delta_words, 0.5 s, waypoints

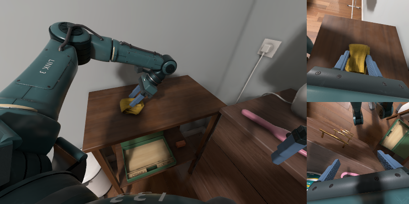R 310 243 90, 0 100 0, -88 0 48, 110. L -93 323 415, -70 71 -14, -21 -1 98, 50. Base. Head 29 39. Camera 1174, 0 63 78, 100 0 0

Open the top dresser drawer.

R right 0 L left 21 up 71 tipaway 6 tipright 26 open 40 B500500500
